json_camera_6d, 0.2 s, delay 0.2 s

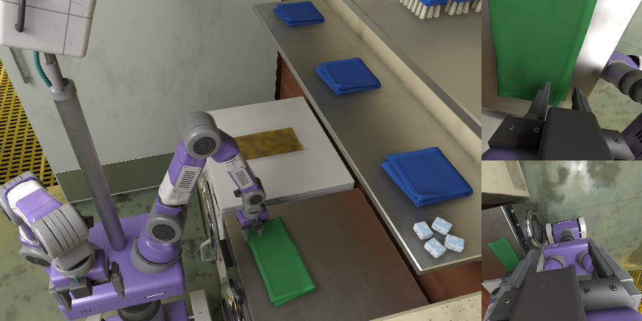R -296 274 848, 0 71 70, -97 18 -17, 94. L 40 253 1446, 1 71 70, -93 26 -25, 43. Camera 2091, 0 -71 -70
{"right": {"position": [-0.296, 0.274, 0.848], "rotation": [0.250, 0.679, -0.690, -0.968, 0.179, -0.175], "gripper": 0.094}, "left": {"position": [0.040, 0.253, 1.446], "rotation": [0.360, 0.654, -0.665, -0.933, 0.263, -0.246], "gripper": 0.043}}

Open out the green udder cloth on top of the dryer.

{"right": {"position": [-0.296, 0.274, 0.847], "rotation": [0.250, 0.679, -0.690, -0.968, 0.179, -0.175], "gripper": 0.094}, "left": {"position": [0.043, 0.270, 1.463], "rotation": [0.369, 0.652, -0.663, -0.929, 0.269, -0.252], "gripper": 0.035}}
